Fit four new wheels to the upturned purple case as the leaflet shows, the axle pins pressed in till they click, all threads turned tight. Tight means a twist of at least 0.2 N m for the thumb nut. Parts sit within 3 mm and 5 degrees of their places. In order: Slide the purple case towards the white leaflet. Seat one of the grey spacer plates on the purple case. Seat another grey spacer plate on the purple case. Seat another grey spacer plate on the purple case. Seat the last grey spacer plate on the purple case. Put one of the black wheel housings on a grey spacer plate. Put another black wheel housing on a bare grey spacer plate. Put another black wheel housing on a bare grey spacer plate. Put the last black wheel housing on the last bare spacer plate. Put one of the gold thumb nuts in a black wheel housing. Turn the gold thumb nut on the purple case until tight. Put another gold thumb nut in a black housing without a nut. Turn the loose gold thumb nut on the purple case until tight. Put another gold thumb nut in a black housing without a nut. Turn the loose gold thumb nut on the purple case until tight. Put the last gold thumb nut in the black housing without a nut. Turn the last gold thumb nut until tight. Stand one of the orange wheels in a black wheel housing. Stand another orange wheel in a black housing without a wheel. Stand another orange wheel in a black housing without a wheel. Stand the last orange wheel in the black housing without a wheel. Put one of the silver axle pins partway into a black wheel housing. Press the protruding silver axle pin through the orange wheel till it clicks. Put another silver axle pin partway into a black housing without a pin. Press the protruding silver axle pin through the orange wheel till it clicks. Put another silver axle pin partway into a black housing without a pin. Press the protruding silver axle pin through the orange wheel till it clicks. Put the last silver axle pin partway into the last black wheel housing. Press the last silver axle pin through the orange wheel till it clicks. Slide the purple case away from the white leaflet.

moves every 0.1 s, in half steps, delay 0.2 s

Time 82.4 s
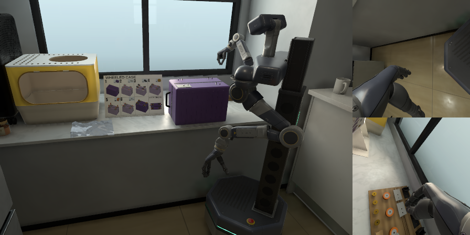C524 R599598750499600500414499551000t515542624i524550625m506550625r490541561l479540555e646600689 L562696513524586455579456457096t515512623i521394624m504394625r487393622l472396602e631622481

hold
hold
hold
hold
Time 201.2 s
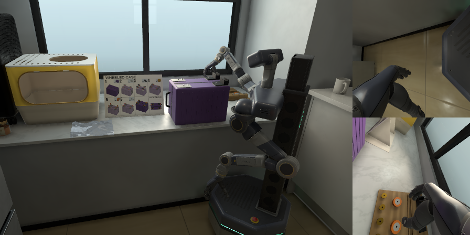C524 R580628750512599513403509521054t515512625i523581626m506581625r490540566l479539559e639621694 L568738515524586455578456457096t515512623i521394624m504394625r487393622l472396602e638664484

R508556588550476494500
R499556585550476497500
R493558582551476500500
R489558577552476503500
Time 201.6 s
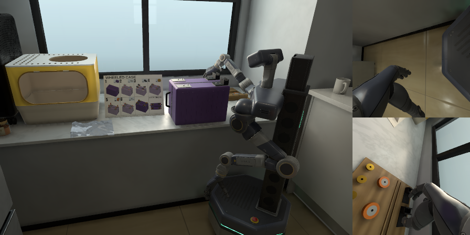C524 R582640771511587549401509507054t515512625i523581626m506581625r490540566l479539559e642632694 L568738515524586455578456457096t515512623i521394624m504394625r487393622l472396602e638664484

R486556571549476503500
R483550557544478505500
R482540543535482507500
R487526527525488505500
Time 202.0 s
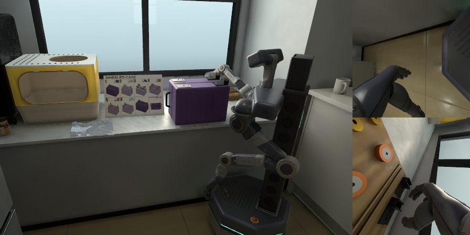C524 R580652789499563577401508492054t515512625i523581626m506581625r490540566l479539559e642643692 L568738515524586455578456457096t515512623i521394624m504394625r487393622l472396602e638664484

R492514514516494505500
R497504505
R500500500502498501500
R499498497
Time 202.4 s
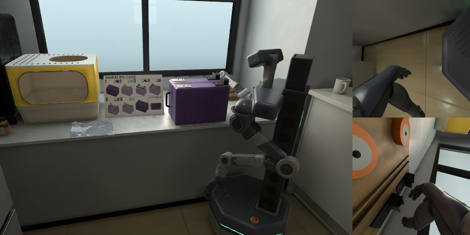C524 R577657795491550586401507486054t515512625i523581626m506581625r490540566l479539559e640648691 L568738515524586455578456457096t515512623i521394624m504394625r487393622l472396602e638664484

hold
hold
hold
hold
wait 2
